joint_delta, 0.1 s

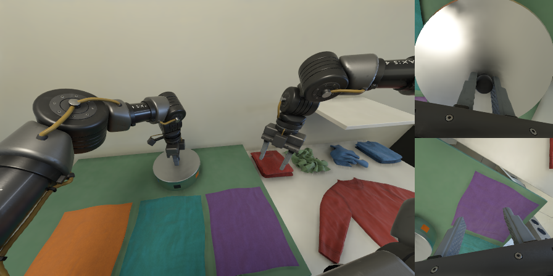R joints 137 51 -124 125 -71 33 36, 400 -322 1044, -10 14 -98, -82 -57 0, 61. L joints 105 -9 -119 59 -70 28 58, 601 5 927, 1 0 -100, 98 -19 1, 23. Torso joints 688. Base. Head -14 37. Camera 130 -21 1398, 77 -20 -60, -25 -97 0

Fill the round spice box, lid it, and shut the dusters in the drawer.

R498497499493499502495500 L485497497495506493500477 T499 B500500500
